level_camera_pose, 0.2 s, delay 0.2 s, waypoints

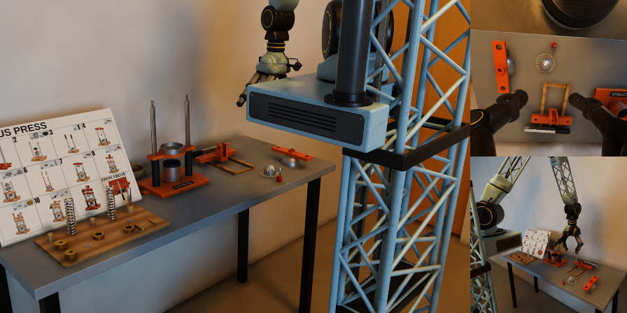R 129 371 1562, -3 100 -2, -70 -4 -71, 58, tips 0 -42 176, 30 125 157, 0 40 178, -30 125 157. Base. Camera 629, 0 34 94, 100 -1 0
R532593641497600498430496429058t500500500i500500500m500500500r500500500 B500500500

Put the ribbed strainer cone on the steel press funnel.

R532618641497600498434497425058i500499500
